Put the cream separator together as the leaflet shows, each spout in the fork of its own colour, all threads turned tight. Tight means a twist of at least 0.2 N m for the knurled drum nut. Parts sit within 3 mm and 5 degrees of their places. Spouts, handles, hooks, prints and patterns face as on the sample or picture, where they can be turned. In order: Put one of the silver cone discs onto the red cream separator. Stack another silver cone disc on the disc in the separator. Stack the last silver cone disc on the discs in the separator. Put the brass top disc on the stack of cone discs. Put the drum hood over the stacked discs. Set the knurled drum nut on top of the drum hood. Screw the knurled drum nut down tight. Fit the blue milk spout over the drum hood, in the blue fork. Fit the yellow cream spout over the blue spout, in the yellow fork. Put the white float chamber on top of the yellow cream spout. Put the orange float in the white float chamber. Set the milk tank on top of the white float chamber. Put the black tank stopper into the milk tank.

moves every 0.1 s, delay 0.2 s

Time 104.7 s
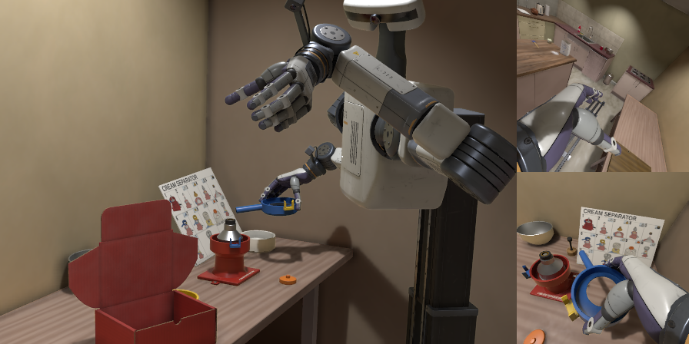C510 R520632833471586459413494549096t516479619i522611622m504610624r487607622l472602603e609595779 L495526531416546471467499594096t515512623i521394624m504394625r487393622l472396602e586546531

R483494487500480500500
R483495487500480500500
R483496487500481500500
R483496486500481500500
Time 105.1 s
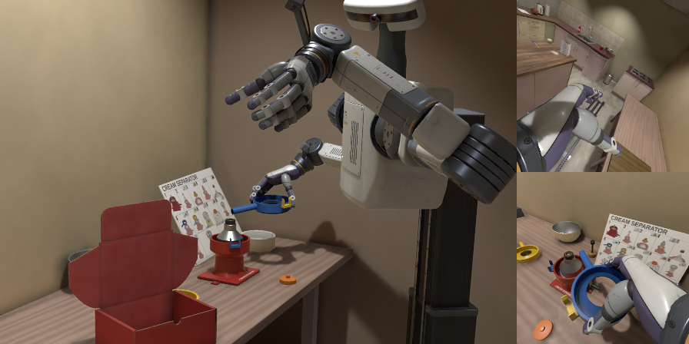C510 R514630827484587453403494522096t516479619i522611622m504610624r487607622l472602603e602593786 L495526531416546471467499594096t515512623i521394624m504394625r487393622l472396602e586546531

R483497486500480500500
R482498486500480500500
R482499486500481500500
R482500485500481499500
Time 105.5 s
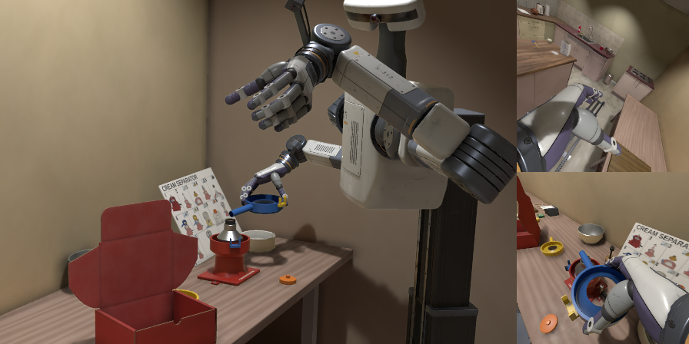C510 R506628820500587450401494490096t516479619i522611622m504610624r487607622l472602603e590590795 L495526531416546471467499594096t515512623i521394624m504394625r487393622l472396602e586546531

R482500485500480499500
R482500485500480500500e473488515
R482501485500480500500e473484515
R483501485500480500500e472485513
